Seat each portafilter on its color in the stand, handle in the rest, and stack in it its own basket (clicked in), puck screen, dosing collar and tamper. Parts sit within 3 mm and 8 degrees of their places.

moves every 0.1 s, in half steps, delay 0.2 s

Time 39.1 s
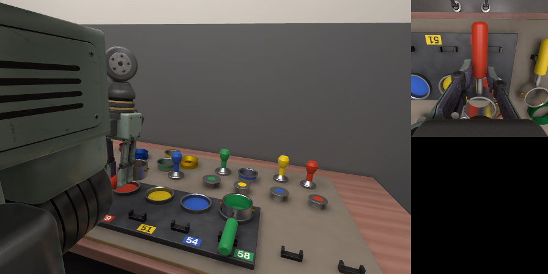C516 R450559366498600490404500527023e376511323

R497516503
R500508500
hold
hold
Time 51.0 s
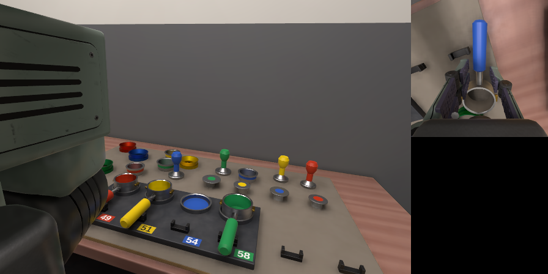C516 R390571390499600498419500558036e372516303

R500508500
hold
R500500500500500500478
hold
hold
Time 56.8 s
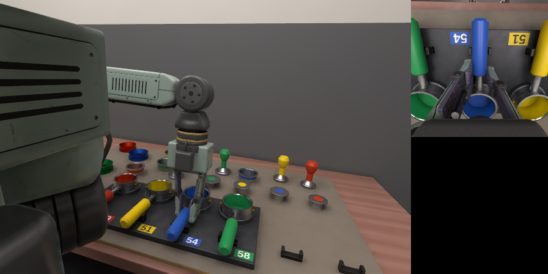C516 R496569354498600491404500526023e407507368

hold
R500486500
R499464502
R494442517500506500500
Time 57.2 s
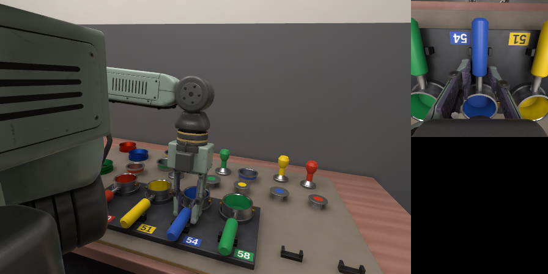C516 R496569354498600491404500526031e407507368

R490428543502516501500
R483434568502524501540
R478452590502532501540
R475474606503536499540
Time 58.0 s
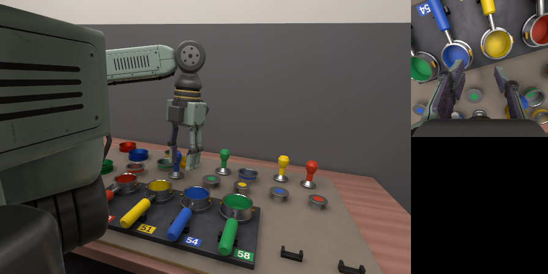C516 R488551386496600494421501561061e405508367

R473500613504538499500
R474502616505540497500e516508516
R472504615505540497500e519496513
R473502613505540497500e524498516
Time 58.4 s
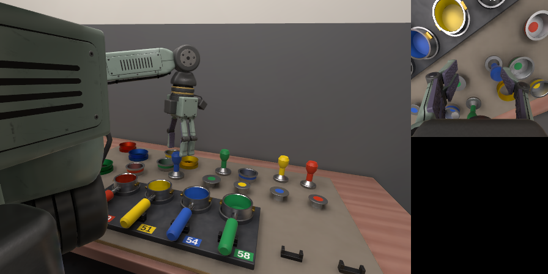C516 R483551410497600496441501581074e408508369

R473500611503540497500
R475504614503540497500
R473510613505540497500
R476526604504536499500
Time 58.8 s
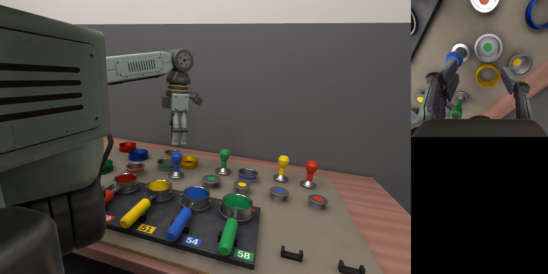C516 R477551434499600498467501595074e414510374

R478548592503532499500
R486562567503524499500
R492560537504514499500
R497542514
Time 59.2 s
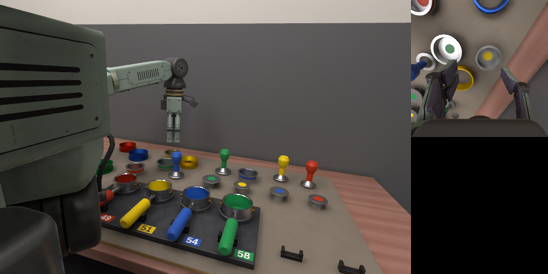C516 R473559453500600499490501600074e422516380

hold
R499506502
hold
hold
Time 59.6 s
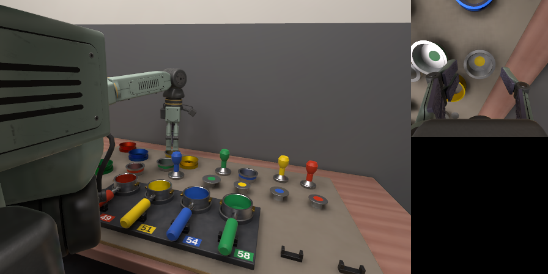C516 R472565454500600501492499600074e422519381

R500512500
R498522499
R498528499
R497524501
R499516502
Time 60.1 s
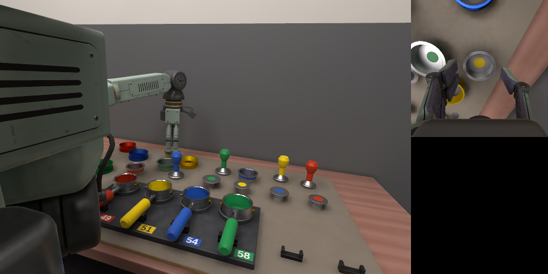C516 R472568454500600501492499600074e421521381

R500508500
hold
hold
R500500500500500500482
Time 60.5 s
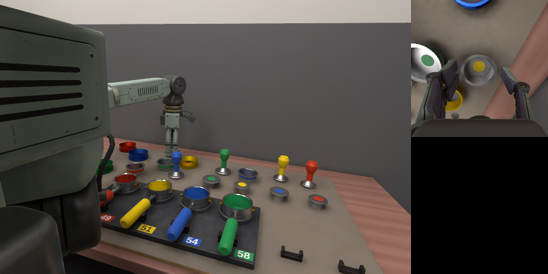C516 R472571454500600501492499600074e420522381

hold
hold
hold
hold
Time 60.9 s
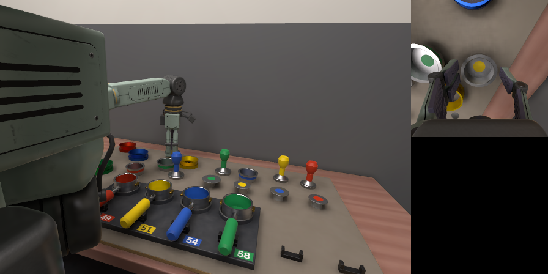C516 R472571454500600501492499600063e420522381

hold
R500496500
R499476497
R500452494
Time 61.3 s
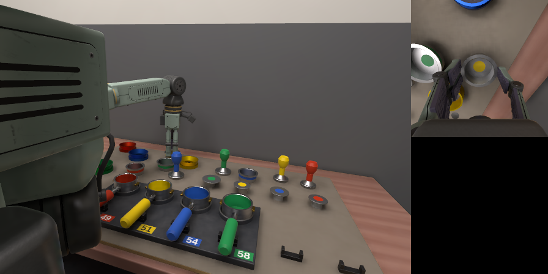C516 R472571454500600501492499600061e420522381

R501426479
R503414461
R503422435
R504440413497500501500
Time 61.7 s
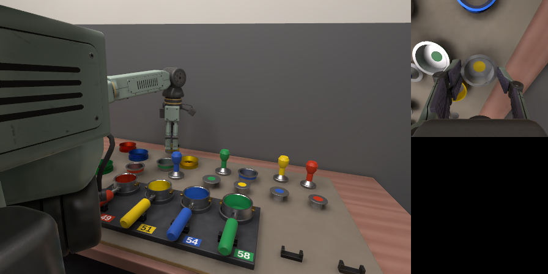C516 R472559451500600501492499600061e419514378

R506464401
R506484392
R506496388
R505500386
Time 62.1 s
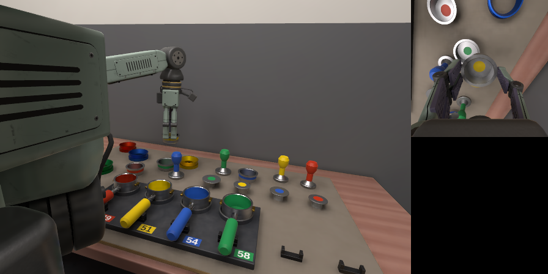C516 R473548432499600501492499600061e409509370

R506500388
R507500384
R506502386
R505504386
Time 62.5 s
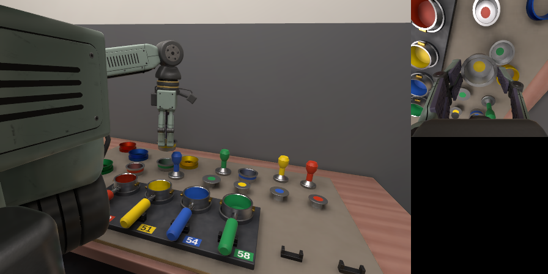C516 R474547408499600501492498600061e399508361

R505512392
R506522399
R505530428
R504536457
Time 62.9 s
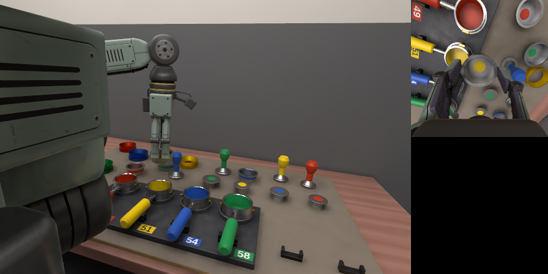C516 R475549384499600501492499600061e392507353

R501532484
R501520496
R500508500
R500502500
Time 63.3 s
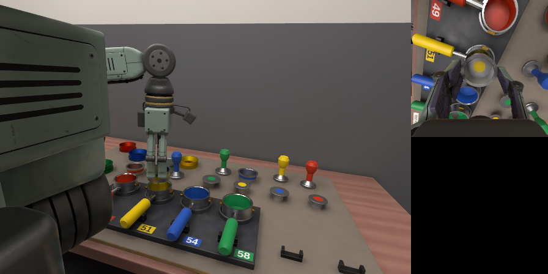C516 R476556376499600500492500600061e390510352

hold
hold
R502508501500508500500
R504516501500518500500
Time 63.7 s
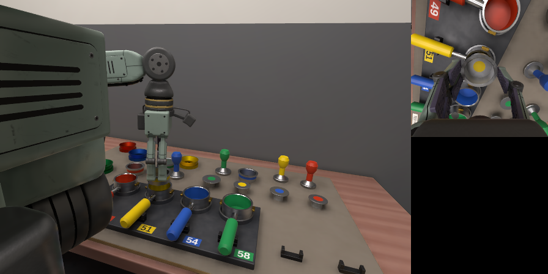C516 R476556376500600500492500600061e390510352

R502516501500526500500
R500512500500534500500
R500514500500538500500e498504499
R500518500500536500500e497494495
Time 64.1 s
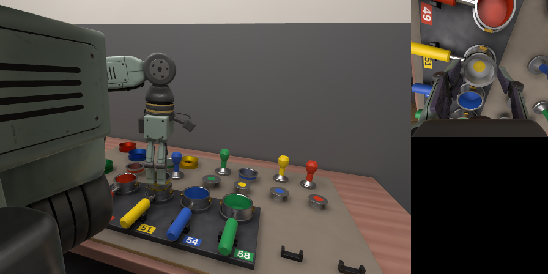C516 R476559376500600500511500599061e390514354

R500522500500528500500e496506499
R500522500501520498500e497516501
R500514500500512500500
R500504500500504500500
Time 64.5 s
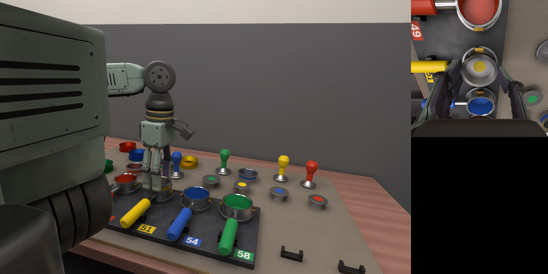C516 R476564377500600500533500595061e390515354

hold
hold
R500502500500500500510
R500502500500500500506
hold
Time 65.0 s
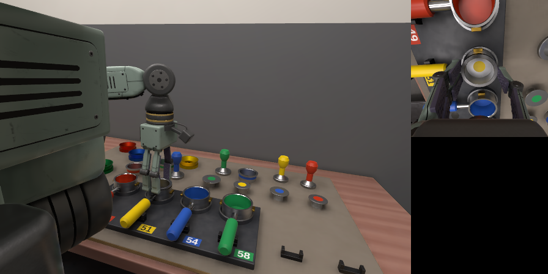C516 R476564376500600500535500594061e390515354

hold
R500494500
R500488500
R500486500
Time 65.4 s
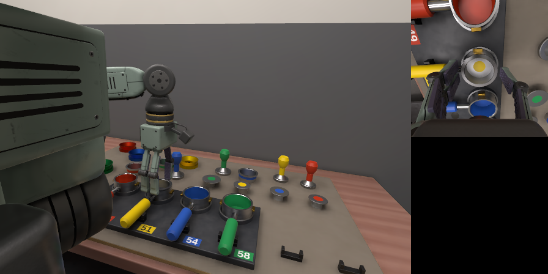C516 R476564376500600500535500594071e390515354

R500490500
hold
R500498500
R500498500500500500482
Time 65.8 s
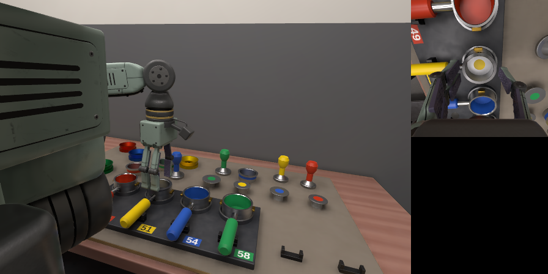C516 R476562376500600500535500594067e390514354

hold
hold
hold
R500502500
